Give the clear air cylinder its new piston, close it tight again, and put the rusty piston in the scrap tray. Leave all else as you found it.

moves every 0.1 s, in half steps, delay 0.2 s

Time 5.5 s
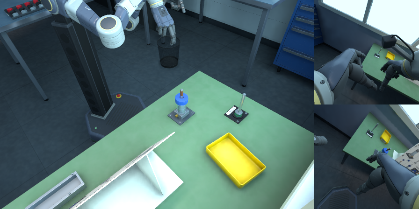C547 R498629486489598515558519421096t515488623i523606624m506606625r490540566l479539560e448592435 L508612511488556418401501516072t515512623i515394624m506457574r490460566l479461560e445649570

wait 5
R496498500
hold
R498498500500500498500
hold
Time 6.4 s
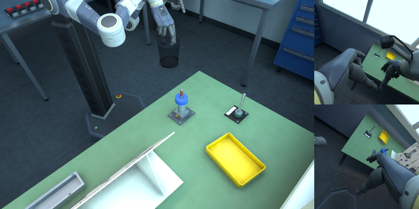C547 R498629486489598514558518421096t515488623i523606624m506606625r490540566l479539560e448592435 L508611511488556418401501516072t515512623i515394624m506457574r490460566l479461560e445649570

Rt500502501i500496501m500498500 L498500502t500498501i500502501
R498504502t500510501i500486501m500489500e500494498 L503516514500504500500t500490502i500510502
R498512502t500511501i500486501m500488500e500490496 L509536527500508500500t500488501i500512501
R498518500t500513501i501490500m500488500e497494494 L516554541502512500500t500487501i500511500
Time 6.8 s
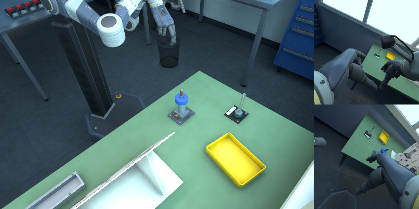C547 R498629486490598514558517421094t515491624i523599626m506602625r490540566l479539560e448592435 L508613512487556418401501517067t515510624i515399625m506457574r490460566l479461560e444649570

R496520500t500505500m500495500e497494494 L521570550502516500500
R498522500t500505500m500496500e497494494 L521576554502518500500i500508499
R498524500t500505500i500497500r500500499e497494494 L521576554502518500500t500497498i500505500
R498520500t500501500i499500500r500501500e497494494 L519566548502516502500t500494499i500505500
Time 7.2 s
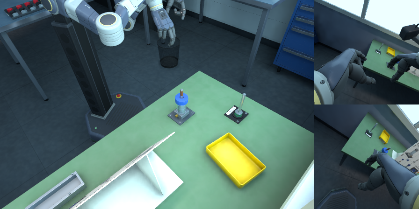C547 R498634486490598514558517421073t515503624i524589626m506591625r490540566l479539560e448590434 L512627522477557421404501528047t515496625i515412625m506457574r490460566l479461560e439650573

R498514500i500501500m500499500r500501500e500492498 L516552539502512500500t500495500i500508500l500499499
R498508500t500499500r500500501e500494498 L508530523502506500500t500499500i500501500l500499500
Rr500499500 Lt500495500i500504500
Lt500499500i500497500
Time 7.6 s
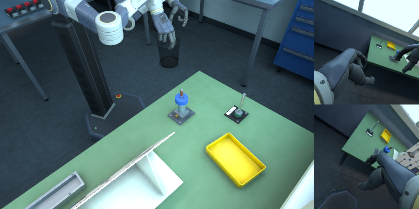C547 R498638486490598514558517421070t515504625i524589626m506590625r490541566l479539560e448589433 L516639531470557424407500537038t515491625i515420625m506457574r490460566l479461559e440650573

hold
Lt500501500
L498500500
B501500498
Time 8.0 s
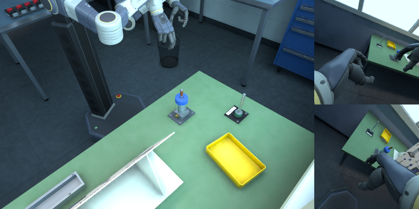C547 R498638486490598514558517421070t515504625i524589626m506590625r490540566l479539560e448589433 L516639531470557424407500537038t515490625i515417625m506457574r490460566l479460560e440650573

B507500492
R498500498 B517499481
B527499470
B535498460
B542498453
